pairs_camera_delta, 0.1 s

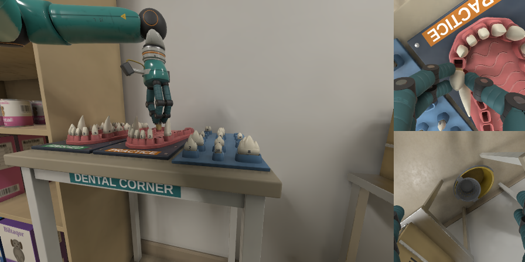R 293 -120 76, 0 99 15, -70 -10 71, 126, tips 0 -75 146, 12 74 147, -12 74 147. L -112 -37 373, 1 99 14, -68 -10 72, 10, tips 0 14 146, 12 -13 147, -12 -15 146. Base. Head 46 8. Camera 89, 0 -99 -14

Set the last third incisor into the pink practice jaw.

R: position x=+0 y=+0 z=+0 | L: position x=-1 y=+13 z=+2 rotation rx=-0.3 ry=-0.1 rz=+0.0 grip=-10 thumb thumb_x=+0 thumb_y=-5 thumb_z=-2 index index_x=+0 index_y=+3 index_z=-1 middle middle_x=+0 middle_y=+3 middle_z=-1 | base forward=+0 left=+0 turn_left=+0.0
